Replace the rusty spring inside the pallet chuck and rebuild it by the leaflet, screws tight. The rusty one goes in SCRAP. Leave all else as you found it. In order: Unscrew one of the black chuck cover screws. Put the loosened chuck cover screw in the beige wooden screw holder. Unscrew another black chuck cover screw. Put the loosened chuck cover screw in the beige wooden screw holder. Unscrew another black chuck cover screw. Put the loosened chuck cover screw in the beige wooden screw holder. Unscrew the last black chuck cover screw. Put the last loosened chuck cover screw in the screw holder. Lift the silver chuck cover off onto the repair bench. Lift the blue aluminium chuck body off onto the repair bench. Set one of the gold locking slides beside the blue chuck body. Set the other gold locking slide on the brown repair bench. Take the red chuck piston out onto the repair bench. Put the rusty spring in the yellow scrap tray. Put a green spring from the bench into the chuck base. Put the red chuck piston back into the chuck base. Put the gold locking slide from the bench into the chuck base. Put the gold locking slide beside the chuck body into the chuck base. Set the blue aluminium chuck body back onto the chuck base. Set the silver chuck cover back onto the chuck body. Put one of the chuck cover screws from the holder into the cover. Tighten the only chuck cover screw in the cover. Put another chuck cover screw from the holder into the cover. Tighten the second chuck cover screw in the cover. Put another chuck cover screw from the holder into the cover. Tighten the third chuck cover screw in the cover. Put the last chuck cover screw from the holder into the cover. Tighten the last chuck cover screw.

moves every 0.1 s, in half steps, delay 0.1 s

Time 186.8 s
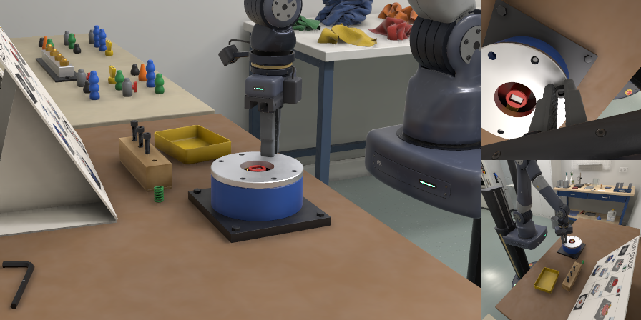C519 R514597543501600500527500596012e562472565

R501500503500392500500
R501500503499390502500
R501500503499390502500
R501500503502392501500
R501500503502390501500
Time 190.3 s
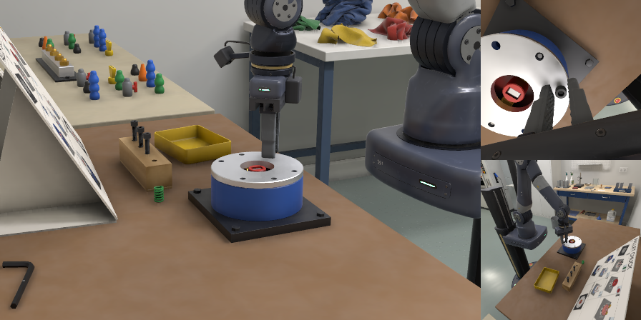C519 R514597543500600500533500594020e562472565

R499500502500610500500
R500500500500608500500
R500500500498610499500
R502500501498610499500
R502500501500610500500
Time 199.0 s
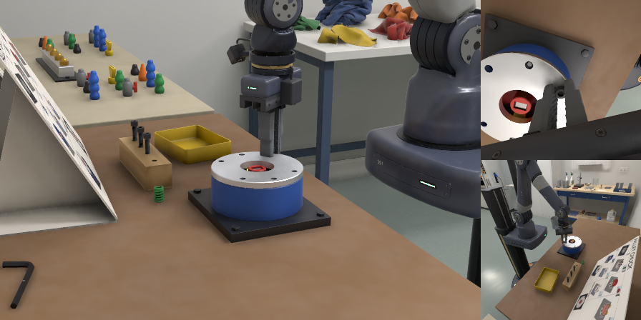C519 R514597543501600500545500589012e562472565

R501500503500390500500
R501500503500390500500
R499500502499392502500
R499500502499390502500
R501500503500390500500
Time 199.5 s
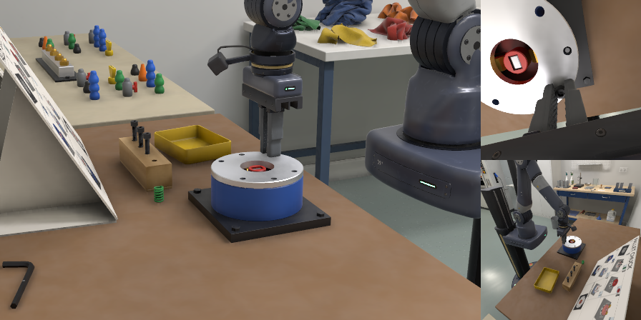C519 R514597543501600500447501585012e562472565

R501500503502392501500
R501500503501392503500
R501500503500390500500
R501500503500390500500
R501502503501390503500
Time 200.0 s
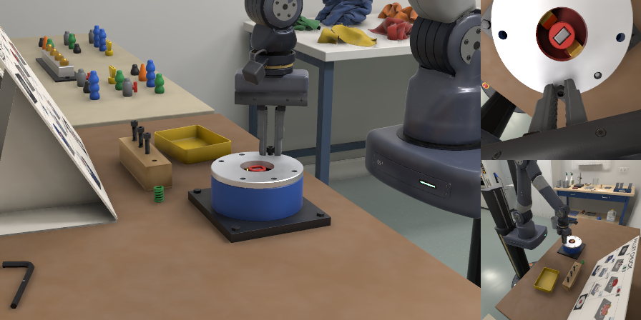C519 R514597543501600500400501497012e562472565

R501502503501390503500
R499500502500396500500
R499496502500424500500
R500494500500452500500
R502494501500476500500
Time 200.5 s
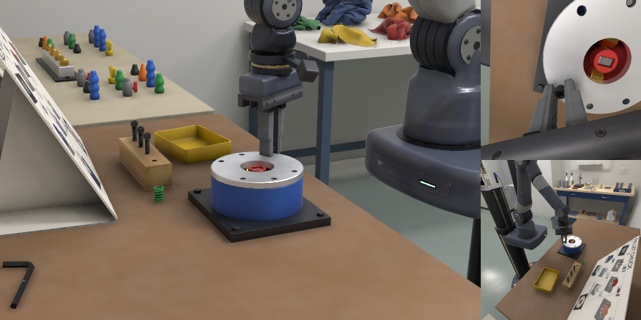C519 R514597543501600500444500417012e562472565

hold
R499498502
hold
R500496500500502500500
R502474501500506500500
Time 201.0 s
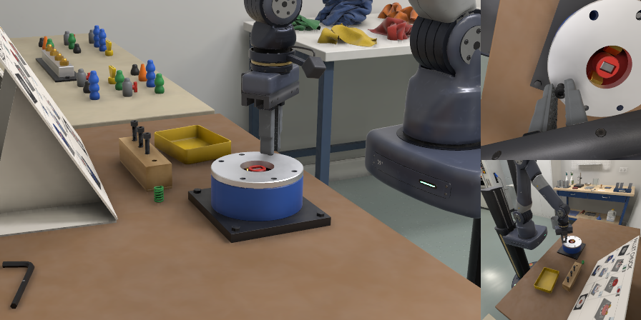C519 R514596543501600500453500412012e563472565

R501452503500508500500
R501442503500510500500
R500442500500510500500
R497444501500512500500
R492448504500512500500
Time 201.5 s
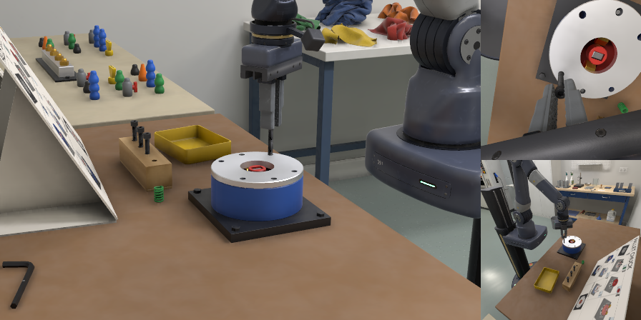C519 R514584543501600500446500416012e571469569

R471460509500516500500
R448476515500520500500
R424490522501524498500
R412498526500528500500
R407500528500528500500
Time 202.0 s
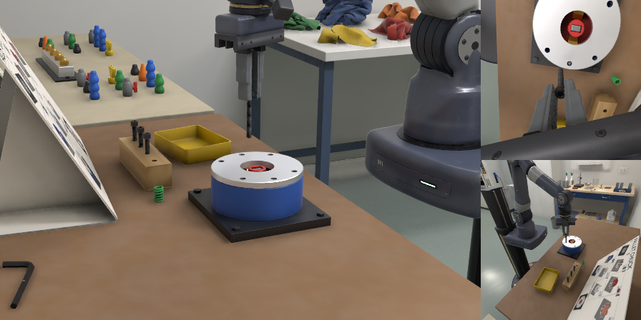C519 R503575546501600500432501426012e569469570

R404500530501528503500
R407500528501528503500
R412502526500528500500
R422512523500526500500
R436524520501522503500
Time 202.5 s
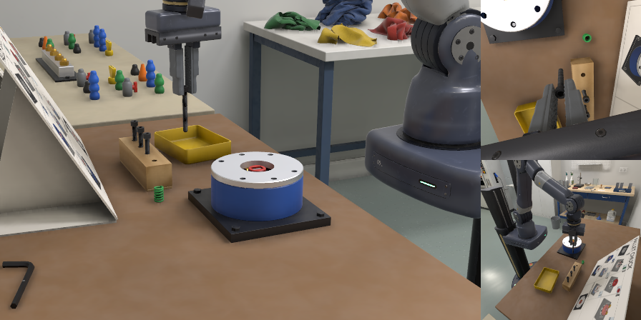C519 R478575554501600500415501447012e550476570

R455540514501518503500
R474550508499514502500
R488534504499508502500
R499510502
R504500501500500500500
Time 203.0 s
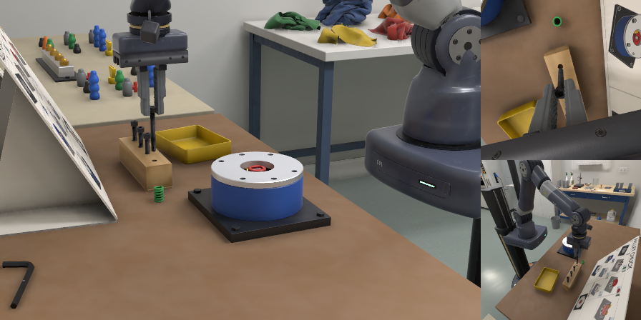C519 R467585557501600500408500461012e539483570

hold
R502500501
R503508499
R504518499
R504524501
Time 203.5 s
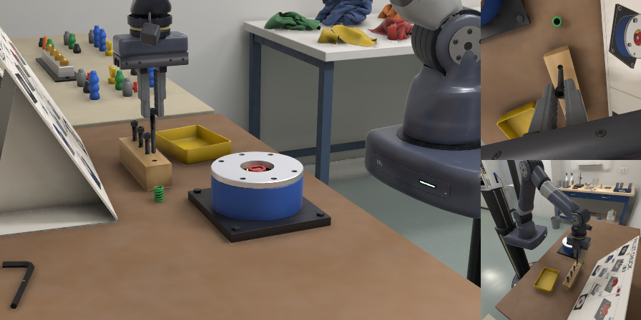C519 R467586557501600500408501461012e538484570

R502524501
R502534501
R500542500
R502536501
R502522501
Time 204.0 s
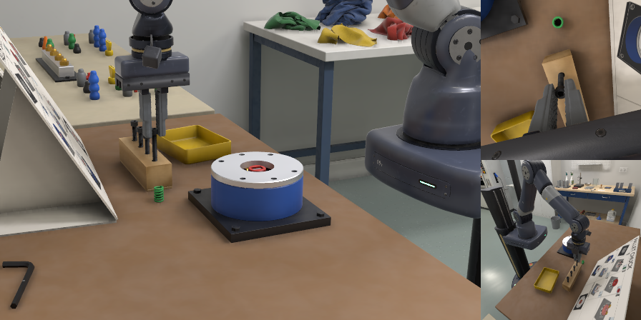C519 R467595557501600500408501461012e534487569

R502510501
hold
hold
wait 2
R501498503500502500510
hold
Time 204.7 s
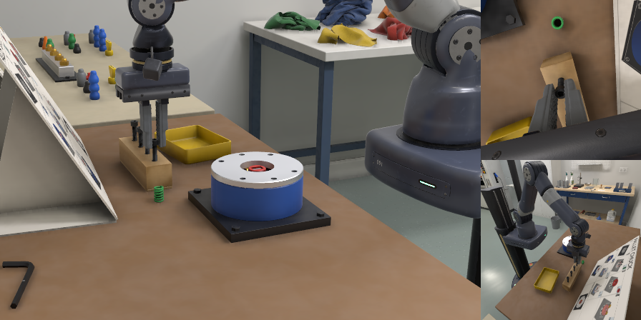C519 R467599557501600500408501461012e533488569

R500498500500500500500
hold
hold
hold
R502480501
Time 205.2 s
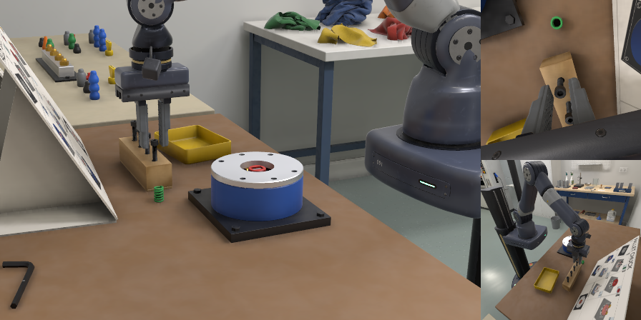C519 R467599557501600500408501461022e533488569

R506460500500500500504
R524456492
R549464481500500500506
R570478470
R582494466500500500505
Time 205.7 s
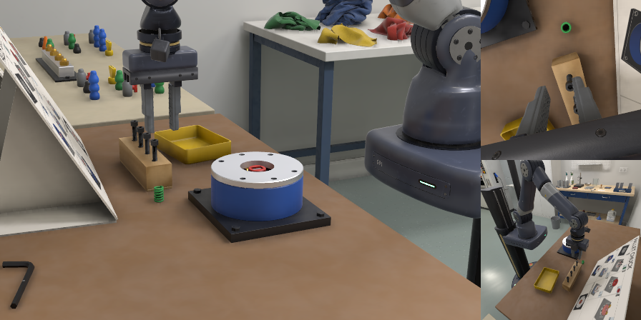C519 R472590555501600500408501461031e540483568

R589500464
R589498464498500499506
R589498464
R589500464501500498506
R587500463
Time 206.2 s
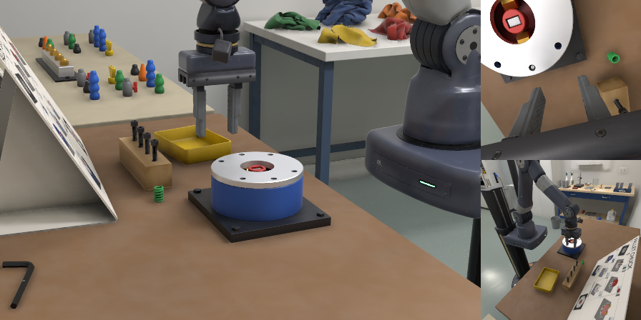C519 R496590545500600500408500461042e555474566

R587500463498500499505
R584504466498500499500
R572508471
R542508483
R514502496
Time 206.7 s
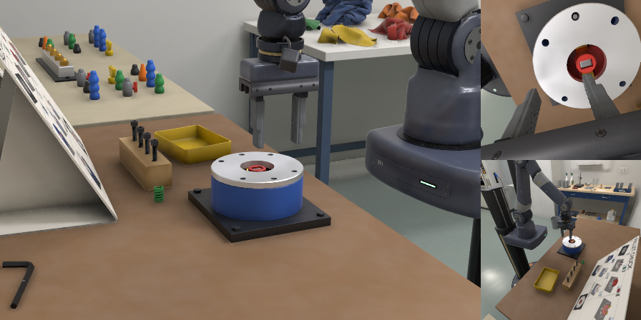C519 R518591534500600500408500461053e568470564

hold
hold
R500522500
R500540500
R500532500
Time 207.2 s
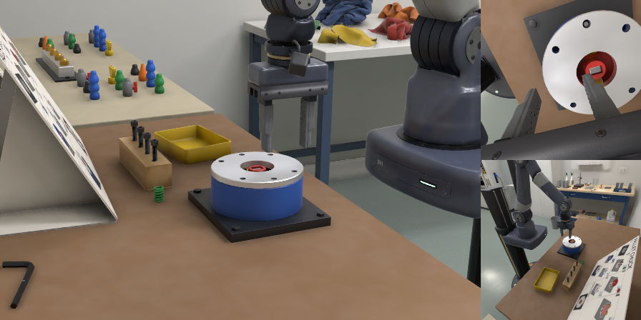C519 R520593534501600500408501461053e567471563

R502516501
hold
hold
R499500502500500500493
hold
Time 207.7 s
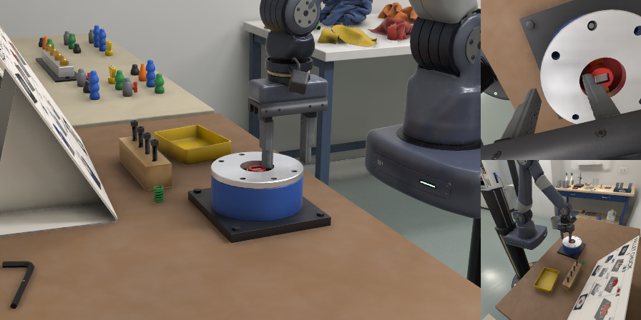C519 R520598534501600500408501461053e564472561

hold
hold
hold
R502504501
R502510501
R502508501
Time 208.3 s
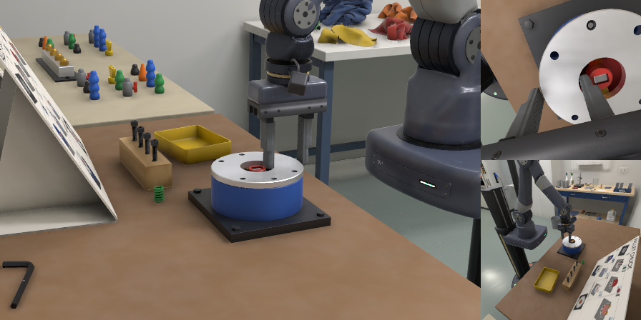C519 R520598534501600500408501462047e563472561

hold
hold
R500500500500500500460
R500500500500500500460
R501500503500500500460
R502500501500498500490
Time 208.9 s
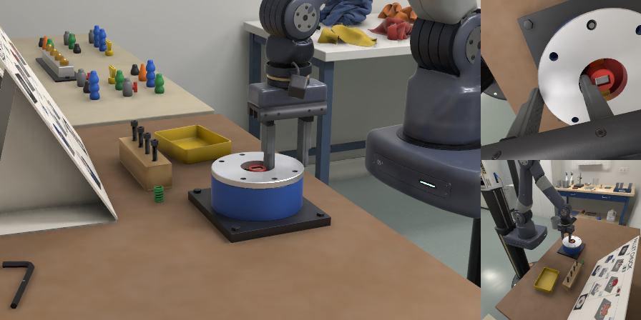C519 R520599534501600500408501462045e562473560

R502500501500498500490
R502500501500498500490
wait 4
R502490501
R502482501
R502478501
R504478495
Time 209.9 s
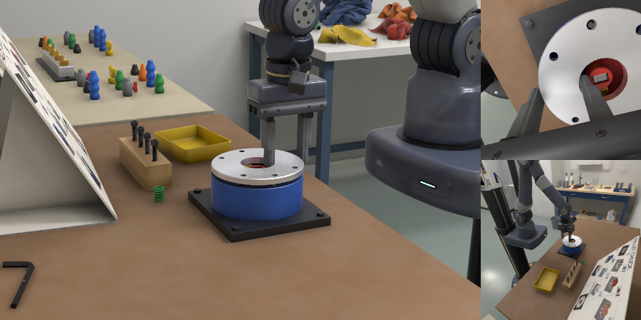C519 R520597534501600501408501461045e564472561

R511474470
R525472441
R536480417
R538492405
R539498402498502499500
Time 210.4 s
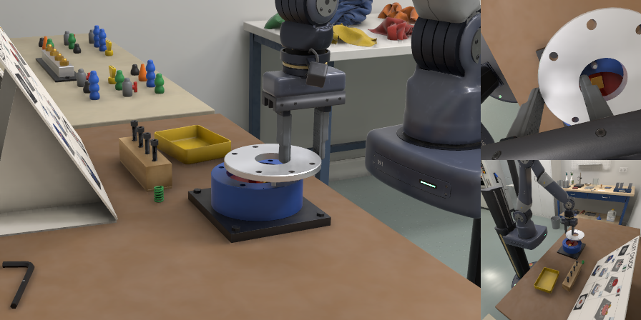C519 R526592519501600501408501461045e568471559

R541498402
R539502408
R537510415
R524534439
R513562464
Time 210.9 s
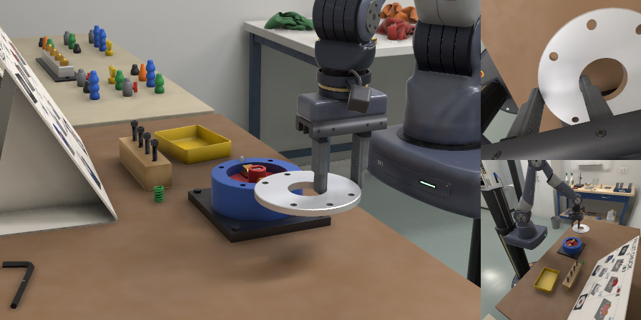C519 R536594494501600501408501462045e569475545

R505586485
R501592496497500501500
R499562502
R499524504
R501508504
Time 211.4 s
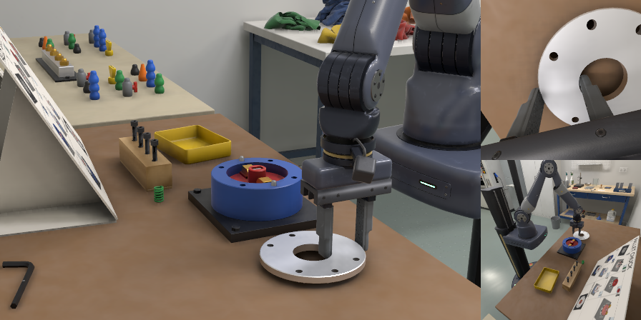C519 R537614490501600500408501462045e562485531

R501506504
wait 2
R499500502
hold
R499502502500500500511
hold
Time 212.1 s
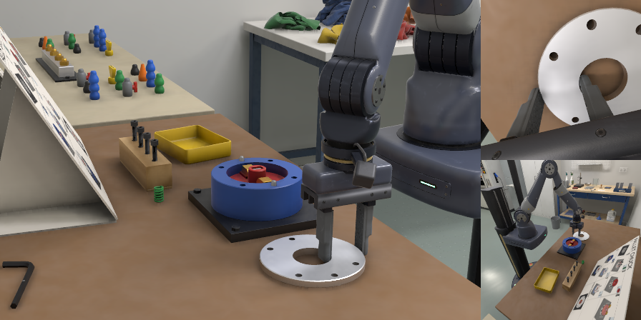C519 R537616490501600500408501462045e561486530

hold
hold
hold
hold
R501480503
R501456503
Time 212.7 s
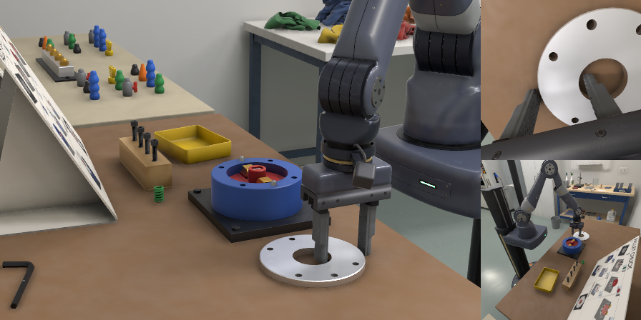C519 R537615490501600501408501462056e561486530

R499428502
R498412506
R490416517
R478434532500500500503
R460464554
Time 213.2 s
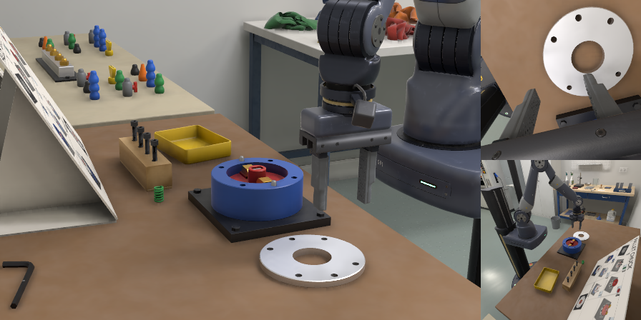C519 R535596493500600500408500462056e567477541

R447486572
R439496580
R439498582
R437502586
R439502582502500501503
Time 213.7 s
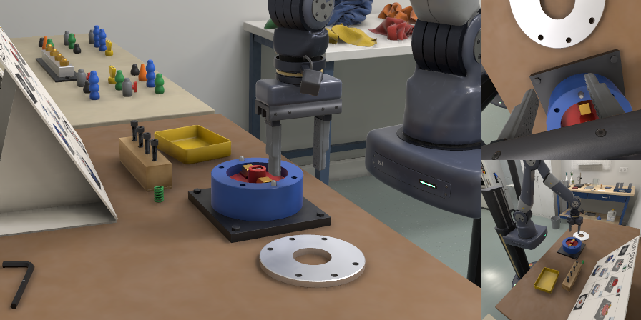C519 R521592513501600500408501462059e565474553

R442506579
R450510569
R470506542
R491502514
R499500502
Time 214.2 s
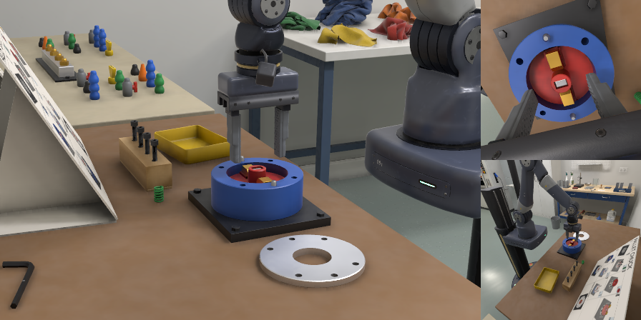C519 R509594529501600500408501462062e559474559

hold
R500502500
R502518501
R502534501
R502532501
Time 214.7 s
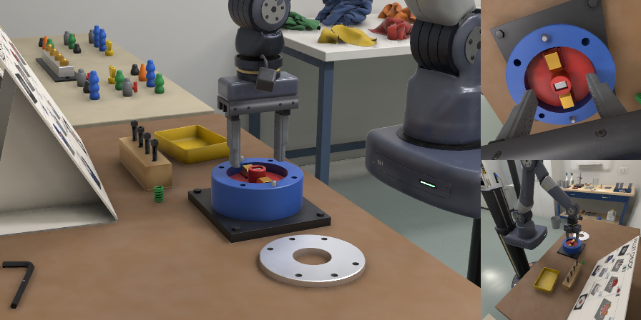C519 R509597529501600501408501462062e558475558

R500522500
R499518502
R499514502500500500512
R501508503
hold
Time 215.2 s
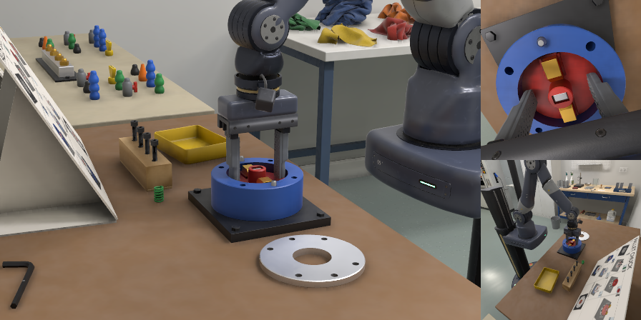C519 R509603529501600501408501462068e553477556

hold
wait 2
R500490500499500502508
R500480500
R500462500
R499450502
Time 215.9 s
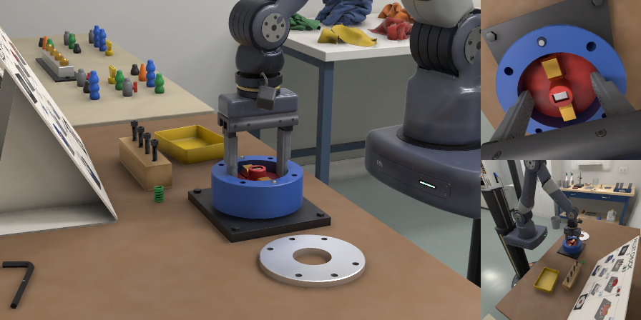C519 R509601529501600501408501462072e554477556

R499446502
R502450501
R502448501
R499450497
R485456482
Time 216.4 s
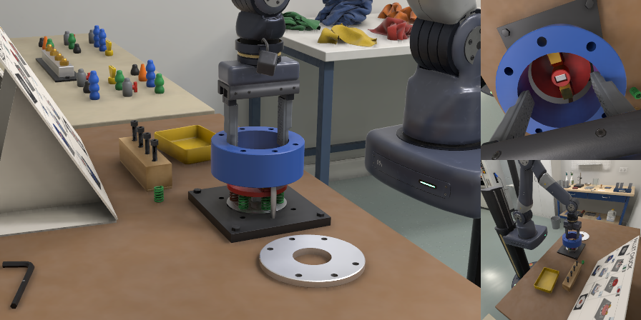C519 R509589529501600501408501462072e562473560

R471466462
R460478445
R455488437
R453494436
R453492435498498499500
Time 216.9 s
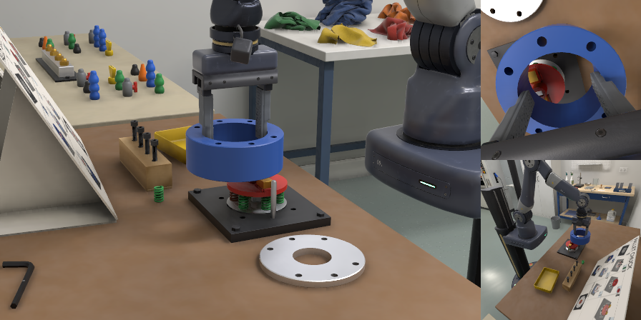C519 R499584516501600501408501462072e557476556

R453492435
R453492435
R453492435
R456494440
R459504447
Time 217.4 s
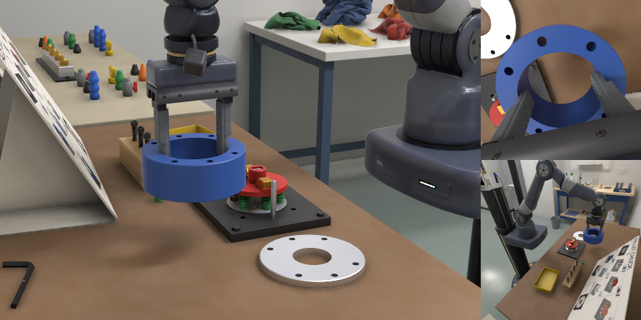C519 R485584498502600501408502461072e546486544

R469520457
R482540474
R491558488
R498568499
R501568503
